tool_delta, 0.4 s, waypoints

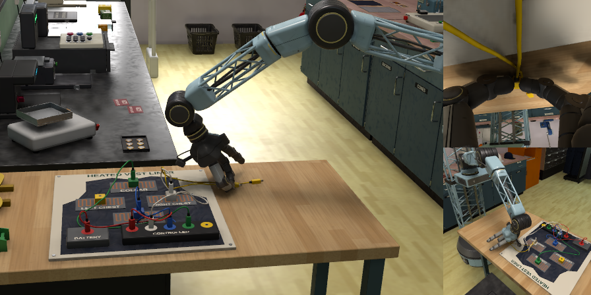R 60 833 1851, 55 83 6, 4 -10 99, 5, tips 0 -16 157, 30 121 160, 0 13 159, -30 114 165. Base. Camera 1701, 1 36 93, 100 -4 0

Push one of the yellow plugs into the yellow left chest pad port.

R491500489501499499495t500512494i500489509m500480487r500486509 B500500500
